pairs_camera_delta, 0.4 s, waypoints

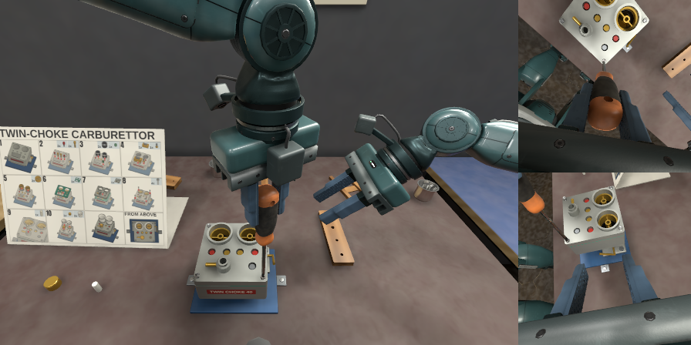R 117 60 420, -72 55 42, 0 -61 79, 43. L 8 49 315, 0 80 60, 85 -31 42, 31. Base. Head 0 37. Camera 519, 0 -80 -60

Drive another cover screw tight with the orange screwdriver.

R: position x=+0 y=+0 z=+0 | L: position x=+0 y=+3 z=+3 rotation rx=+0.1 ry=+15.0 rz=+11.3 grip=-31 | base forward=+0 left=+0 turn_left=+0.0
